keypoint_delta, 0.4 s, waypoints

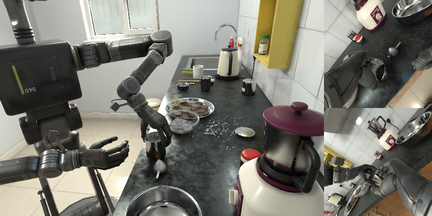R -172 402 602, 65 0 76, 76 0 -65, 42, tips 15 18 124, 21 75 125, 4 75 125, -12 76 121, -28 78 109. L -55 443 649, 0 100 0, -87 0 50, 69, tips 15 -5 125, 21 -89 126, 4 -89 125, -13 -84 122, -27 -85 109. Camera 1410, -3 42 91, 100 6 0

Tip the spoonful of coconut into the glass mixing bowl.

R500500500503500497496500503t500500500i500500500m500500500r500500500 L484501506513499494487500509t500479499i500511500m501510500r500502500l500500500
